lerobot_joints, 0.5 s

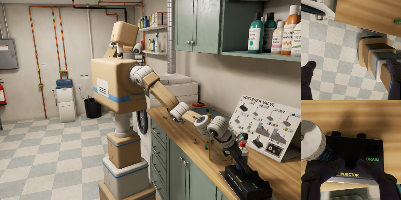R joints 25 46 102 58 -16 -92 27, 179 -823 106, 50 -21 -84, -38 -93 0, 21, tips 0 -20 146, 0 18 147. L joints 132 48 -122 106 -84 26 -129, 365 366 276, 0 0 -100, 0 -100 0, 126, tips 0 75 146, 0 -74 147. Torso joints 617. Base. Camera -603 -1338 642, 51 82 -26, 84 -54 -2
{"right_j1.pos": 25.3, "right_j2.pos": 45.8, "right_j3.pos": 101.6, "right_j4.pos": 58.0, "right_j5.pos": -16.4, "right_j6.pos": -92.2, "right_j7.pos": 26.8, "right_grip.pos": 17, "right_thumb_x.pos": 0.0, "right_thumb_y.pos": -19.5, "right_thumb_z.pos": 146.3, "right_index_x.pos": 0.0, "right_index_y.pos": 18.1, "right_index_z.pos": 146.6, "left_j1.pos": 132.2, "left_j2.pos": 48.1, "left_j3.pos": -121.8, "left_j4.pos": 105.9, "left_j5.pos": -84.1, "left_j6.pos": 26.0, "left_j7.pos": -128.6, "left_grip.pos": 100, "left_thumb_x.pos": 0.0, "left_thumb_y.pos": 74.6, "left_thumb_z.pos": 146.0, "left_index_x.pos": 0.0, "left_index_y.pos": -74.0, "left_index_z.pos": 146.6, "t1.pos": 616.9, "forward.pos": 0.0, "left.pos": 0.0, "turn_left.pos": 0.0}

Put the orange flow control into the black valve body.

{"right_j1.pos": 36.4, "right_j2.pos": 42.3, "right_j3.pos": 98.7, "right_j4.pos": 79.5, "right_j5.pos": -15.4, "right_j6.pos": -103.0, "right_j7.pos": 31.0, "right_grip.pos": 20, "right_thumb_x.pos": 0.0, "right_thumb_y.pos": -21.1, "right_thumb_z.pos": 146.4, "right_index_x.pos": 0.0, "right_index_y.pos": 20.9, "right_index_z.pos": 146.7, "left_j1.pos": 132.2, "left_j2.pos": 48.2, "left_j3.pos": -121.9, "left_j4.pos": 105.8, "left_j5.pos": -84.1, "left_j6.pos": 25.9, "left_j7.pos": -128.7, "left_grip.pos": 100, "left_thumb_x.pos": 0.0, "left_thumb_y.pos": 74.6, "left_thumb_z.pos": 146.0, "left_index_x.pos": 0.0, "left_index_y.pos": -74.0, "left_index_z.pos": 146.6, "t1.pos": 616.9, "forward.pos": -0.1, "left.pos": -0.1, "turn_left.pos": 0.0}
